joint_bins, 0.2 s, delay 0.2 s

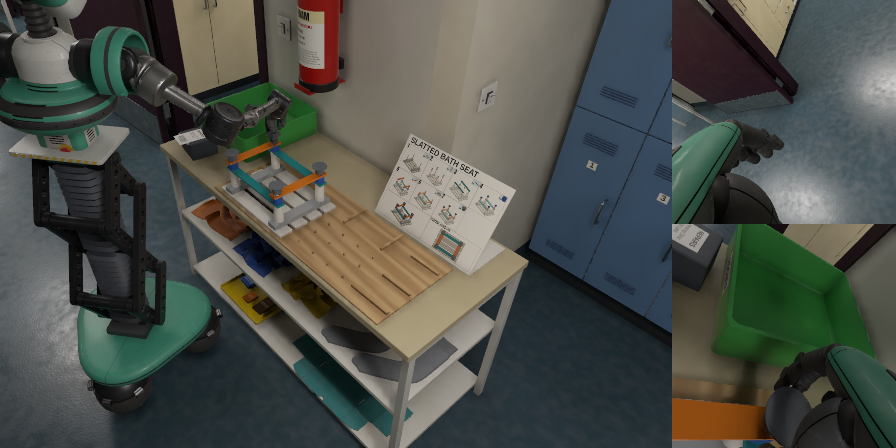R joints -25 60 17 87 89 -51 -46, 373 -507 173, -2 0 -100, 91 41 -2, 47, tips 15 16 124, 24 78 125, 6 78 125, -10 40 66, -21 39 59. L joints 28 121 -54 138 59 -26 54, 329 378 331, 0 0 -100, -100 -1 0, 96, tips 15 12 123, 21 -106 124, 4 -106 125, -13 -107 122, -28 -104 102. Torso joints 419. Base. Camera -1294 -976 1220, 76 10 -65, 15 -99 2

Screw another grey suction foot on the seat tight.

193 121 84 84 121 69 54 124 128 128 128 128 128 128 128 128 128 128 128 128 128 128 128 128 128 128 128 128 128 128 255 128 128 128 128 128 128 128 128 128 128 128 128 128 128 128 128 128 128 128
